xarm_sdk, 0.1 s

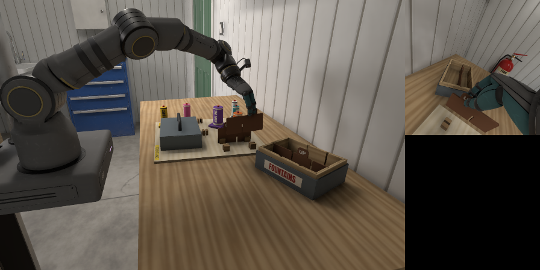R 614 71 144, 33 -8 -94, -5 -100 7, 0, tips 12 35 105, 18 46 105, 3 47 105. Base. Camera 309 -610 370, 20 90 -39, 98 -22 -1
arm.set_servo_cartesian([613.8, 71.4, 144.2, 175.7, -19.7, -1.4])
arm.set_gripper_position(0)
arm.move_thumb(12.4, 34.7, 105.0)
arm.move_index(17.6, 46.0, 105.4)
arm.move_middle(3.0, 46.7, 105.5)
base.move(0.0, 0.0, 0.0)

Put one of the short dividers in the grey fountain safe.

arm.set_servo_cartesian([649.0, 17.0, 156.8, 175.7, -19.7, 7.2])
arm.set_gripper_position(4)
arm.move_thumb(13.5, 42.7, 102.6)
arm.move_index(17.2, 40.6, 103.3)
arm.move_middle(3.2, 43.7, 104.3)
base.move(0.1, -0.1, 0.0)
